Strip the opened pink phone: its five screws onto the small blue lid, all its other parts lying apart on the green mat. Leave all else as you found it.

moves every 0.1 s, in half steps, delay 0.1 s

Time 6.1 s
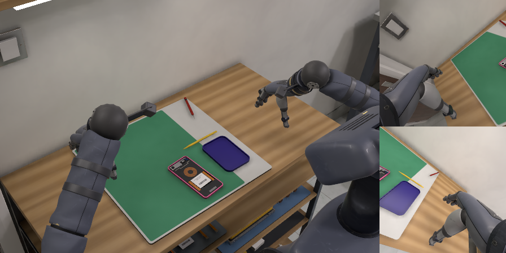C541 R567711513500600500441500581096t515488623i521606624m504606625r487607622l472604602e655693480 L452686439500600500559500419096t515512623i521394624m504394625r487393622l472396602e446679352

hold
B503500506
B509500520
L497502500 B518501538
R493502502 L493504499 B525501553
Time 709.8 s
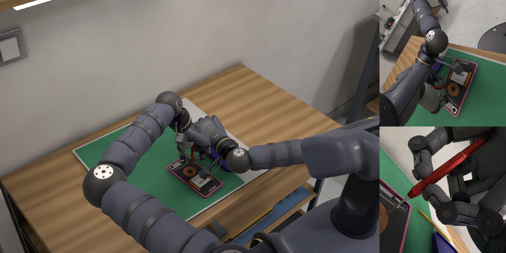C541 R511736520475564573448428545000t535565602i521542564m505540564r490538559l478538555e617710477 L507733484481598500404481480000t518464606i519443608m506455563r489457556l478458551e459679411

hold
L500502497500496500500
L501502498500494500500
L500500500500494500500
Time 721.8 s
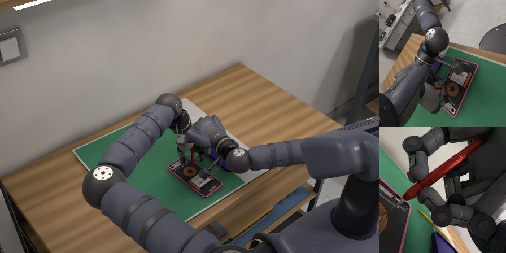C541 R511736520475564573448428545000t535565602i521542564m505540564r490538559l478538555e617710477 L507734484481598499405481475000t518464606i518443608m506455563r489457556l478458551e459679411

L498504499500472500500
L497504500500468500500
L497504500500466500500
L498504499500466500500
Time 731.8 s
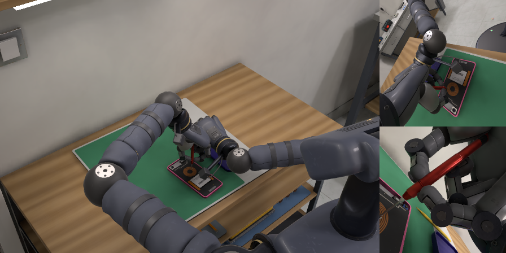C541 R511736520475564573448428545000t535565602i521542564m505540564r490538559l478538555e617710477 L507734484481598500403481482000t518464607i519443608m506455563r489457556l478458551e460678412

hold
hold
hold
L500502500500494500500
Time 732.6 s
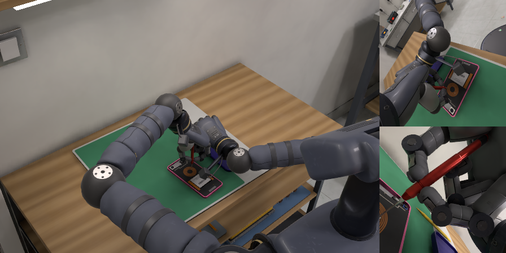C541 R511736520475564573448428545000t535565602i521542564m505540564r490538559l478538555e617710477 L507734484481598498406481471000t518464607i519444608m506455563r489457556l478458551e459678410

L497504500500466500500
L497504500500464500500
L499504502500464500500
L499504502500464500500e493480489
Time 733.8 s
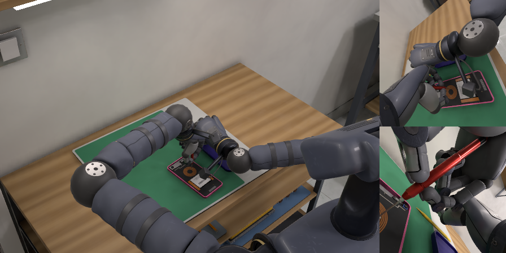C541 R512736520475564573448428545000t535565602i521542564m505540564r490538559l478538555e617710477 L507734484488598485455481413000t518464607i519444608m506455563r489457556l478458551e455671405

L500504500500462500500
L500504500499462502500e506484505
L500504500499464502500
L500504500500464500500
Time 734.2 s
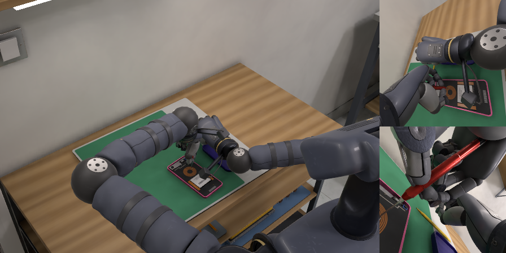C541 R511736520475564573448428545000t535565602i521542564m505540564r490538559l478538555e617710477 L507734483493598482481481404000t518464607i519444608m506455563r489457556l478458551e456668406

L498504499500464500500
L500504497500464500500
L501504498499464502500
L501504498499464502500e513490513
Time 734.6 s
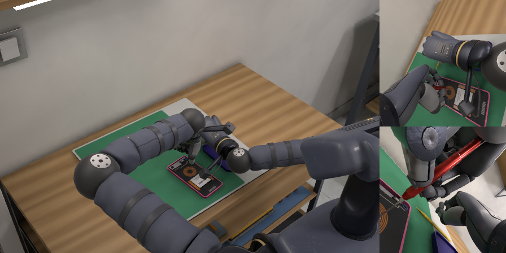C541 R511736520475564573448428545000t535565602i521542564m505540564r490538559l478538555e617710477 L507734483498598481507482402000t518464607i519444608m506455563r489457556l478458551e457667407

L500504500500464500500
L498504499500464500500
L501504498500464500500
L501504498499464502500
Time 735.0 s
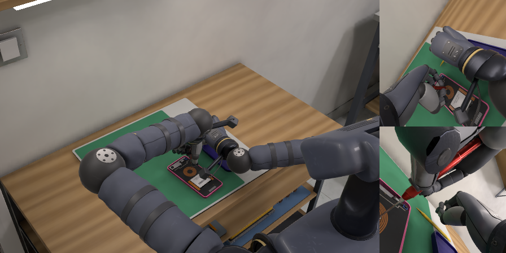C541 R511736520475564573448428545000t535565602i521542564m505540564r490538559l478538555e617710477 L507734483503598482533482407000t518464607i519444608m506455563r489457556l478458551e460665409

L501504498497462500500e517492517
L500504500498462499500
L500504500500464500500
L501504498499464502500
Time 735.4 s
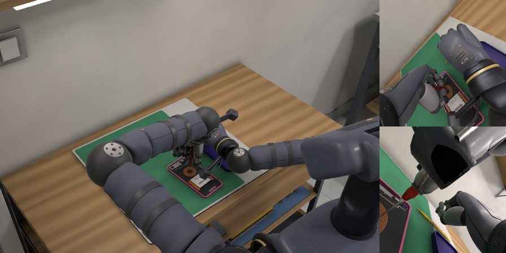C541 R512736520475564573448428545000t535565602i521542564m505540564r490538559l478538555e617710477 L507734483508598483557481420000t518464607i519444608m506455563r489457556l478458551e463664413

L501504498499464502500
L501504498500464500500
L501504498500464500500e515494513
L500504500500464500500
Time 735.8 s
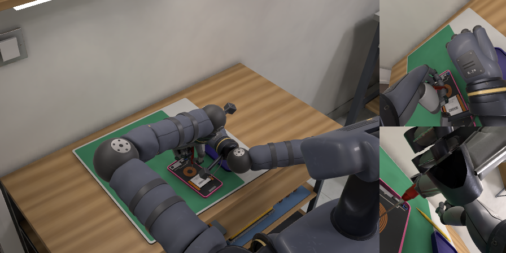C541 R512736520475564573448428545000t535565602i521542564m505540564r490538559l478538555e617710477 L507734483512598486576481438000t518464607i519444608m506455563r489457556l478458551e466664416

L500502500499464502500
L500502500497462500500
L500504500498462499500
L501504498500464500500
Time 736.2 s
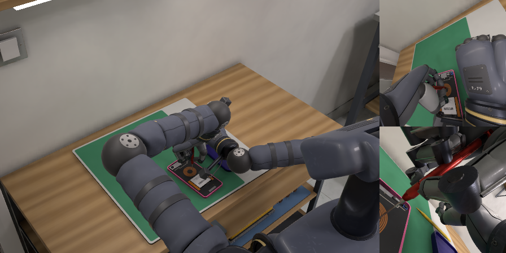C541 R512736520475564573448428545000t535565602i521542564m505540564r490538559l478538555e617710477 L508734483516598489590481462000t518464607i519444608m506455563r489457556l478458551e470663419

L501504498500464500500
L500504500500464500500
L500500500500464500500
L500498500500464500500e517496511
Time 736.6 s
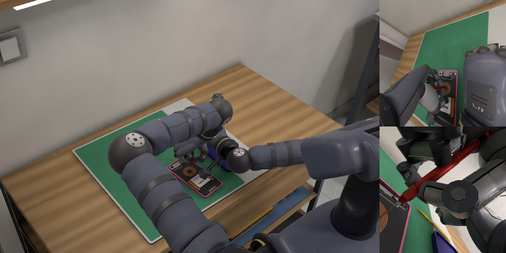C541 R511736520475564573448428545000t535565602i521542564m505540564r490538559l478538555e617710477 L508734483519598494597481487000t518464607i519444608m506455563r489457556l478458551e472665422

L501498498500464500500
L501498498499464502500
L502500501499468502500
L500500500500480500500
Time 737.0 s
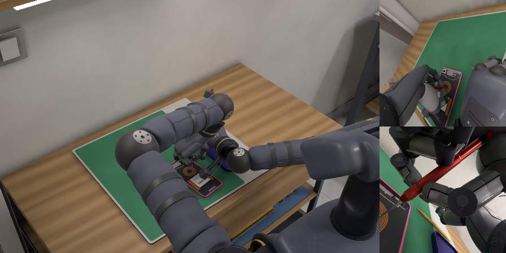C541 R511736520475564573448428545000t535565602i521542564m505540564r490538559l478538555e617710477 L508734483519598499597481514000t518464607i519443608m506455563r489457556l478458551e476665424

hold
hold
hold
L500500500500494500500
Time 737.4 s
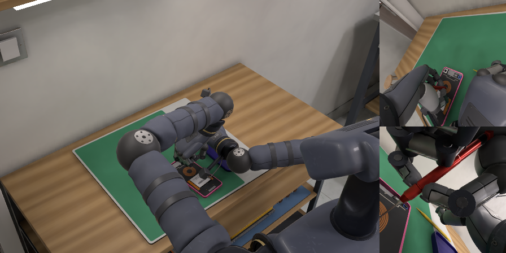C541 R511736520475564573448428545000t535565602i521542564m505540564r490538559l478538555e617710477 L508734483519598500596481520000t518464607i519443608m506455563r489457556l478458551e477666425

L500500500500488500500
hold
L500500500500496500500
hold
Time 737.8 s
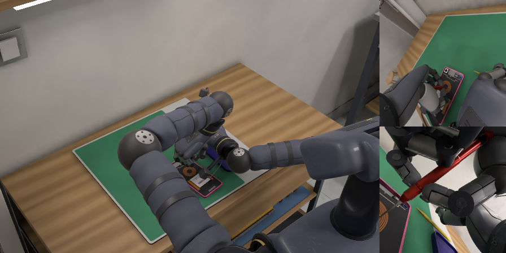C541 R511736520475564573448428545000t535565602i521542564m505540564r490538559l478538555e617710477 L508734483519598501595481525000t518464607i519443608m506455563r489457556l478458551e477666425

L500500500500500500500
hold
hold
L501496498
L500492500500502500500
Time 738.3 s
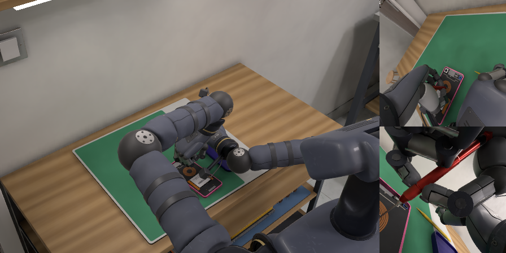C541 R511736520475564573448428545000t535565602i521542564m505540564r490538559l478538555e617710477 L508734483519598501595481526000t518464607i519443608m506455563r489457556l478458551e477667425

L499490502500514500500
L496494502500530500500
L496496502500552500500
L497496503500572500500e475486480
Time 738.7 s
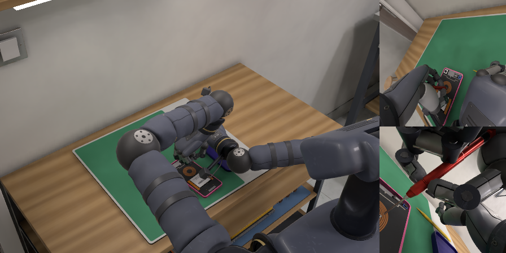C541 R512736520475564573448428545000t535565602i521542564m505540564r490538559l478538555e617710477 L508733483519598499597481515000t518464607i519443608m506455563r489457556l478458551e476665424

L499496502500586500500
L500498500500594500500
L500500500500598500500e460496464
L500500503500598500500
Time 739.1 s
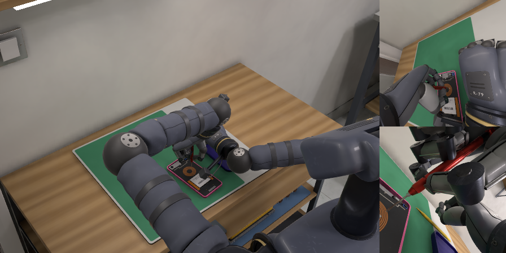C541 R512736520475564573448428545000t535565602i521542564m505540564r490538559l478538555e617710477 L507732483515598487588481456000t518464607i519443608m506455563r489457556l478458551e469664419

L500500503500598500500e459500458
L502500501500598500500
L500498500500598500500
L500498500501598498500
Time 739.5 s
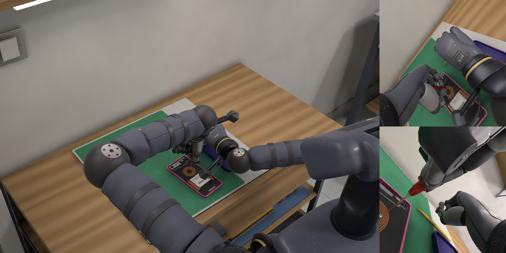C541 R511736520475564573448428545000t535565602i521542564m505540564r490538559l478538555e617710477 L507732483502598480534481408000t518464607i519443608m506455563r489457556l478458551e461664411

L500500500501596498500e478518477
L502500501500594500500
L502500501500594500500
L502500501500594500500
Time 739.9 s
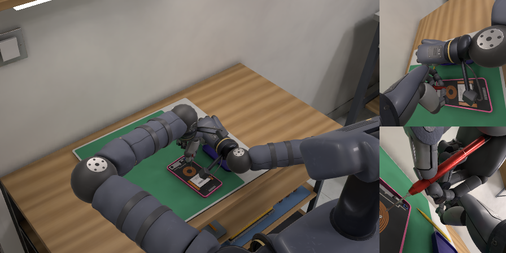C541 R511736520475564573448428545000t535565602i521542564m505540564r490538559l478538555e617710477 L506732484489598484465481408000t518464607i519443608m506455563r489457556l478458551e456668405

L500502500500596500500
L501502498500598500500e515530523
L504502498500588500500
L503502500500576500500
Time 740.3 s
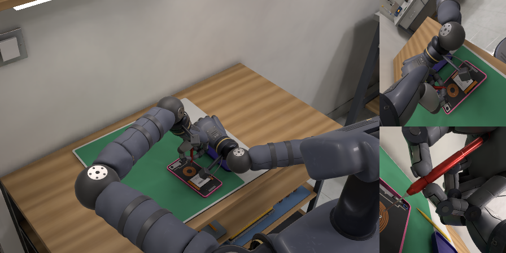C541 R511736520475564573448428545000t535565602i521542564m505540564r490538559l478538555e617710477 L506732484481598495413481454000t518464607i519443608m506455563r489457556l478458551e457676408

L501502498500558500500
L500502500500540500500
L500502500502520501500
L500502500500504500500
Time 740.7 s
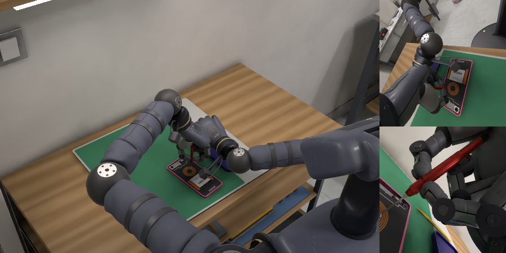C541 R511736520475564573448428545000t535565602i521542564m505540564r490538559l478538555e617710477 L507733484481598503402481497000t518464607i519443608m506455563r489457556l478458551e461679413

L498500499500494500500
L498500499500490500500e495494493
L500500500500488500500e495488493
L502500501500488500500
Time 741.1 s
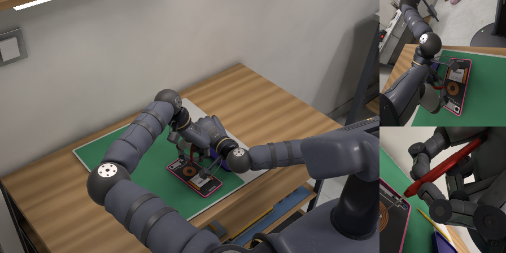C541 R511736520475564573448428545000t535565602i521542564m505540564r490538559l478538555e617710477 L507733484481598503402481495000t518464607i519443608m506455563r489457556l478458551e461679413

L500502500500486500500
L500500500500486500500
L501500498500488500500
L500502500502490501500
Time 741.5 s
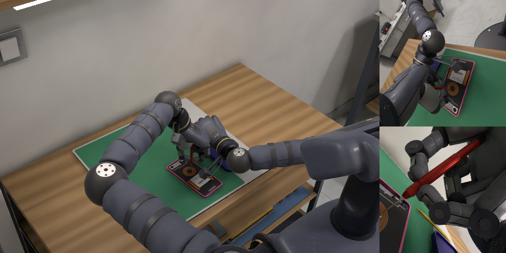C541 R511736520475564573448428545000t535565602i521542564m505540564r490538559l478538555e617710477 L507734484481598501403481485000t518464607i519443608m506455563r489457556l478458551e460678412

L498502499502492501500
hold
hold
hold
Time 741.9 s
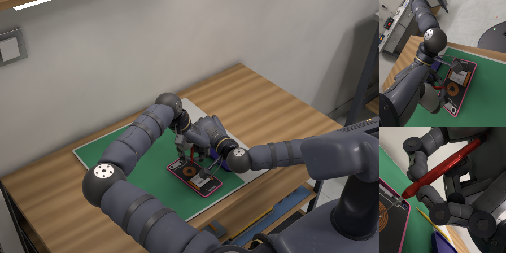C541 R512736520475564573448428545000t535565602i521542564m505540564r490538559l478538555e617710477 L507734484480598501404481480000t518464607i519443608m506455563r489457556l478458551e459678411

hold
hold
L500502503498498499500
L500500503500496500500
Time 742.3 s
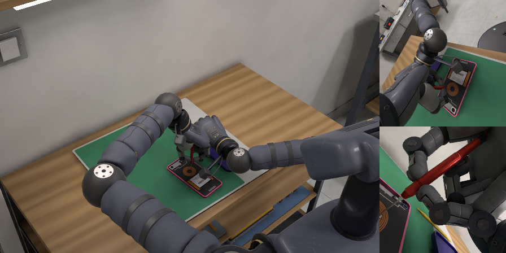C541 R511736520475564573448428545000t535565602i521542564m505540564r490538559l478538555e617710477 L507734484480598501404481480000t518464607i519444608m506455563r489457556l478458551e459678411

L502500501500496500500
hold
L500502500
hold
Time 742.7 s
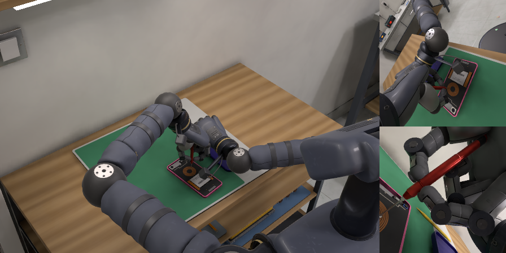C541 R511736520475564573448428545000t535565602i521542564m505540564r490538559l478538555e617710477 L507734484481598500404481478000t518464607i519444608m506455563r489457556l478458551e459678411

hold
L500502500500496500500
L500502500500490500500
L500504500500484500500
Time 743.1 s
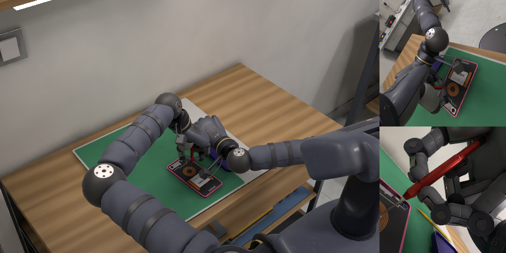C541 R511736520475564573448428545000t535565602i521542564m505540564r490538559l478538555e617710477 L507734484481598500405481477000t518464607i519444608m506455563r489457556l478458551e459678411

L499504502500480500500
L497504500500476500500
L498504499500472500500
L498504499500468500500
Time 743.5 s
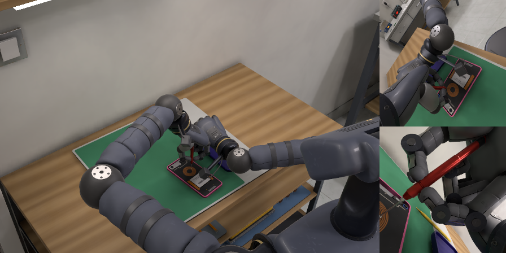C541 R512736520475564573448428545000t535565602i521542564m505540564r490538559l478538555e617710477 L507734484481598497409481463000t518464607i519444608m506455563r489457556l478458551e458677409

L497504500500468500500
L497504500500470500500e495486493
L498504499500470500500
L498504499500470500500
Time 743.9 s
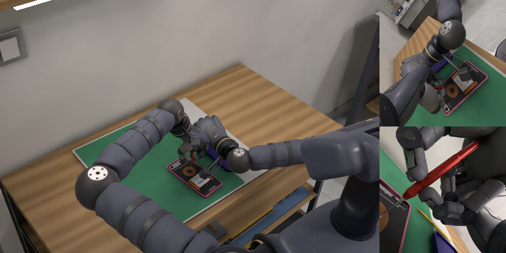C541 R512736520475564573448428545000t535565602i521542564m505540564r490538559l478538555e617710477 L507734484483598493420482443000t518464607i519444608m506455563r489457556l478458551e456675407

L498504499500468500500
L498504499500468500500
L498504499499470502500
L498504499499470502500
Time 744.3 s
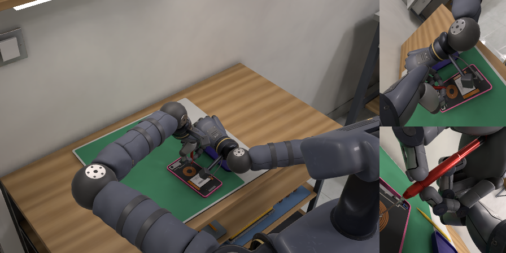C541 R512736520475564573448428545000t535565602i521542564m505540564r490538559l478538555e617710477 L507734484485598489435482426000t518464607i519444608m506455563r489457556l478458551e455673406

L500504500500470500500
L498504499500468500500e501484498
L498504499500468500500
L498504499500470500500
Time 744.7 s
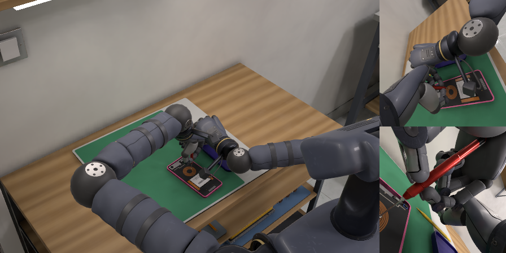C541 R511736520475564573448428545000t535565602i521542564m505540564r490538559l478538555e617710477 L506734484488598486453482413000t518464607i519443608m506455563r489457556l478458551e455670405

L498504499499470502500
L498504499499470502500
L498504499500470500500
L498504499500468500500
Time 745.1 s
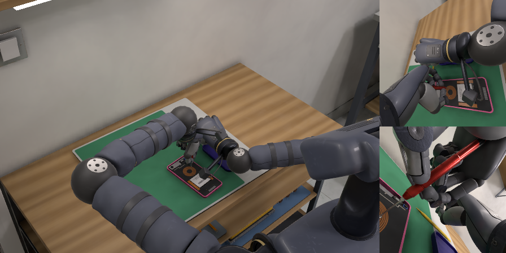C541 R511736520475564573448428545000t535565602i521542564m505540564r490538559l478538555e617710477 L506734484491598483474481405000t518464607i519443608m506455563r489457556l478458551e456668406

L498504499500470500500e508486506
L500504500499476502500
L500504500499484502500
L500504500500492500500
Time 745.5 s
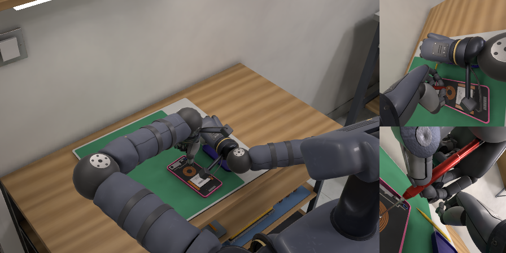C541 R512736520475564573448428545000t535565602i521542564m505540564r490538559l478538555e617710477 L506734483495598482495481402000t518464607i519443608m506455563r489457556l478458551e457666407

hold
hold
hold
L500504500499494502500
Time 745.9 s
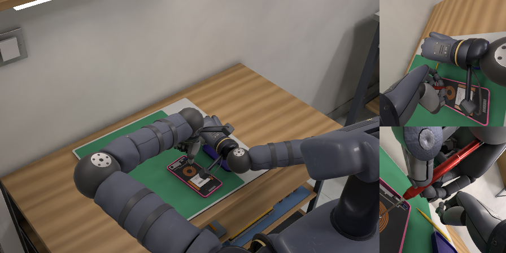C541 R511736520475564573448428545000t535565602i521542564m505540564r490538559l478538555e617710477 L506734484496598482498482402000t518464607i519444608m506455563r489457556l478458551e458666407

L498504499499490502500
L500504497500484500500
L500504497500480500500
L498504499500474500500
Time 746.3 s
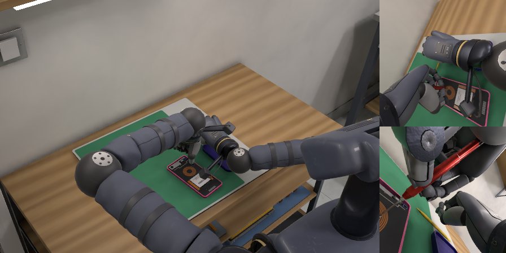C541 R512736520475564573448428545000t535565602i521542564m505540564r490538559l478538555e617710477 L506734483497598481505482402000t518464607i519443608m506455563r489457556l478458551e458665407

L500504500500470500500
L501504498499468502500t501491495i501505498
L501504498499468502500
L500504500500468500500
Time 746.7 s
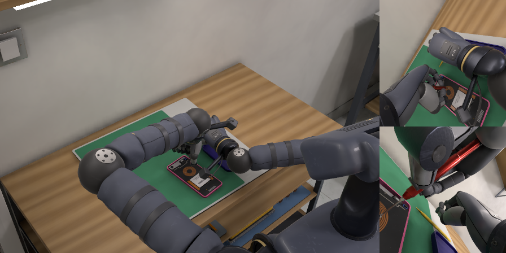C541 R512736520475564573448428545000t535565602i521542564m505540564r490538559l478538555e617710477 L507734483500598481526482405000t518464607i519443608m506455563r489457556l478458551e460665409

L498504499498468499500e514494514
L500504497498468499500
L501504498500468500500
L501504498500468500500
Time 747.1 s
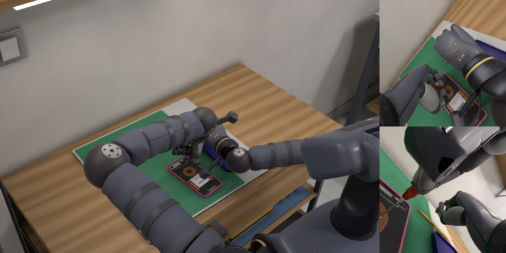C541 R512736520475564573448428545000t535565602i521542564m505540564r490538559l478538555e617710477 L507734483506598481547481414000t518464606i519443608m506455563r489457556l478458551e462663412

L501504498499468502500
L500504500499468502500
L500504500500468500500
L501504498500468500500e514494511
